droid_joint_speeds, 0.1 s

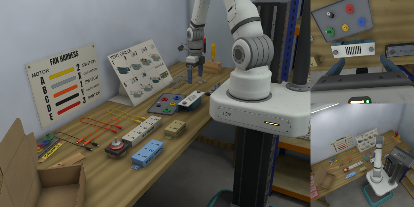R joints 125 30 128 0 22 -35, -177 -335 148, 0 -1 -100, -100 1 0, 105. Torso joints 603. Base. Camera 1060 262 650, -74 -52 -42, -55 84 -6

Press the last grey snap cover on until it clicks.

[0.00, 0.00, 0.00, 0.00, 0.00, 0.00, 0.00, 0.000, 0.000, 0.000, 0.00]
